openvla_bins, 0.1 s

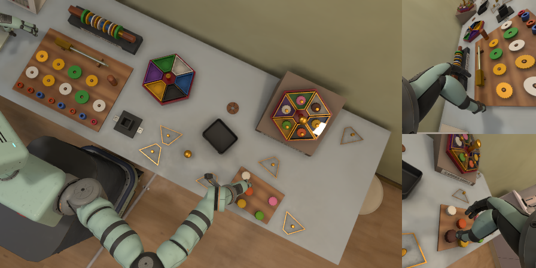R 133 196 1152, -2 19 98, 95 -29 7, 41, tips 13 12 104, 20 66 105, 5 66 106. L -678 -386 1191, -2 15 99, -99 10 -4, 68, tips 13 1 104, 20 -79 105, 6 -80 105. Base. Camera 1279, 2 -16 -99

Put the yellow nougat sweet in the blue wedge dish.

135 143 131 130 127 123 132 128 128 128 128 128 128 128 128 128 128 128 128 128 128 128 215 128 128 128 128 128 128 128 128 128 128 128 128
